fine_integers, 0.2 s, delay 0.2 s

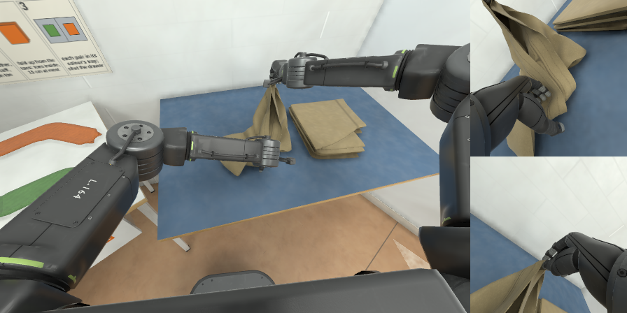R 715 -199 217, 43 0 -90, 90 1 43, 0, tips 13 39 103, 17 49 105, 3 40 106, -11 39 102, -23 40 92. L 508 -135 27, 1 0 -100, -100 8 -1, 55, tips 12 -6 105, 18 -73 105, 3 -73 105, -10 -74 102, -24 -75 92. Base. Head -5 52. Camera 129 -9 569, 60 -6 -80, -9 -100 0
71458,-19865,21658,19675,19894,4436,0,1282,3918,10322,1733,4917,10482,326,4048,10554,-1053,3860,10178,-2300,4034,9215,50775,-13475,2704,-21211,23064,-32,5487,1235,-552,10471,1760,-7280,10539,347,-7318,10526,-1039,-7354,10213,-2354,-7520,9169,0,0,0,-924,9160

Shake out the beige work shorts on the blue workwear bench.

71476,-19881,21675,19663,19891,4431,40,1937,7712,7369,1663,2605,9286,467,2736,9698,-1053,3855,10178,-2292,4031,9215,50790,-13573,1685,-21229,23075,-37,5509,1237,-506,10465,1762,-7317,10580,348,-7332,10529,-1044,-7344,10214,-2349,-7521,9197,1,0,0,-924,9160
